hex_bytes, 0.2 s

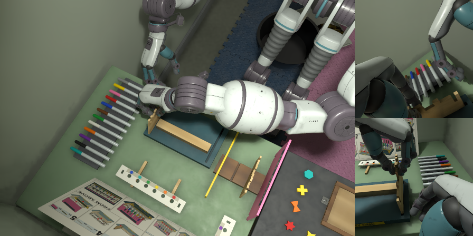R -43 1067 581, 44 84 -32, -73 13 -67, 50, tips 22 23 153, 30 93 155, 6 93 154. L -81 1030 437, -7 99 -9, 90 2 -43, 1, tips 21 -45 153, 30 -66 155, 6 -68 154. Camera 1147, -1 93 37, 100 1 0

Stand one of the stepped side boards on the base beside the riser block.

80080080080080080093E80080080080080080080080080080D7F8810800800800FFF800800800800800800800800800
